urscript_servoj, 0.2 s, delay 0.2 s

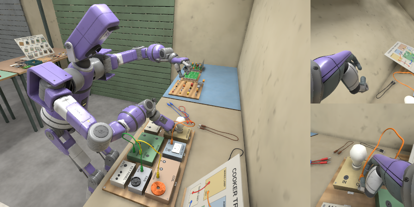R joints 91 18 -82 99 26 -74 101, 547 84 43, 8 38 -92, 98 -18 1, 1, tips 17 35 105, 18 57 109, 6 45 63, -10 43 56. L joints 120 75 -80 109 97 -22 -3, 589 215 336, 54 -38 -75, -61 45 -66, 13, tips 18 -27 106, 17 -67 108, 7 -43 74, -10 -40 66. Torso joints 400. Base. Camera 745 -697 694, -30 81 -50, 94 35 1
servoj([1.5960, 0.3102, -1.4341, 1.7259, 0.4463, -1.2877, 1.7688]) # right
rq_move(254) # right
set_thumb([0.017, 0.035, 0.105]) # right
set_index([0.018, 0.057, 0.109]) # right
set_middle([0.006, 0.045, 0.063]) # right
set_ring([-0.010, 0.043, 0.056]) # right
servoj([2.0975, 1.3007, -1.4015, 1.8975, 1.6942, -0.3894, -0.0598]) # left
rq_move(221) # left
set_thumb([0.018, -0.027, 0.106]) # left
set_index([0.017, -0.067, 0.108]) # left
set_middle([0.007, -0.043, 0.074]) # left
set_ring([-0.010, -0.040, 0.066]) # left
set_torso([0.400])
set_base([0.000, 0.000, 0.0000])

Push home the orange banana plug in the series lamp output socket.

servoj([1.5938, 0.2988, -1.4372, 1.7176, 0.4556, -1.2946, 1.7636]) # right
rq_move(255) # right
set_thumb([0.020, 0.054, 0.094]) # right
set_index([0.023, 0.036, 0.095]) # right
set_middle([0.007, 0.045, 0.063]) # right
set_ring([-0.010, 0.042, 0.056]) # right
servoj([2.0978, 1.3019, -1.3993, 1.8956, 1.7018, -0.3907, -0.0668]) # left
rq_move(220) # left
set_thumb([0.017, -0.027, 0.106]) # left
set_middle([0.007, -0.043, 0.073]) # left
set_base([0.000, 0.000, 0.0001])
